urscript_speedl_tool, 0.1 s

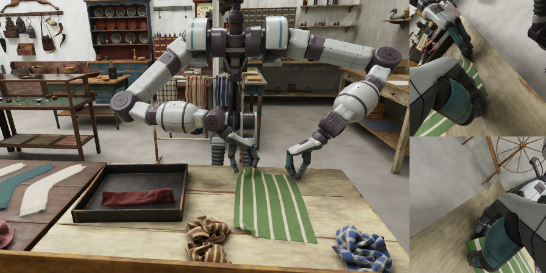R 161 571 1080, 7 94 -33, 98 0 20, 41, tips 21 27 153, 30 89 155, 6 89 155. L 386 580 1036, -4 98 -18, 99 2 -12, 0, tips 19 -50 152, 30 -64 154, 5 -64 154. Base. Camera 1402, -1 36 93, 100 2 0

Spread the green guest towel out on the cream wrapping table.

speedl(in_tool([0.011, -0.026, -0.003, 0.00, 0.00, 0.00]), a=5) # right
rq_move(168) # right
set_thumb([0.000, 0.000, 0.000]) # right
set_index([0.000, 0.000, 0.000]) # right
set_middle([0.000, 0.000, 0.000]) # right
speedl(in_tool([0.000, 0.000, 0.000, 0.00, 0.00, 0.00]), a=5) # left
rq_move(255) # left
set_thumb([0.000, 0.000, 0.000]) # left
set_index([0.000, 0.000, 0.000]) # left
set_middle([0.000, 0.000, 0.000]) # left
set_base([0.000, 0.000, 0.00])
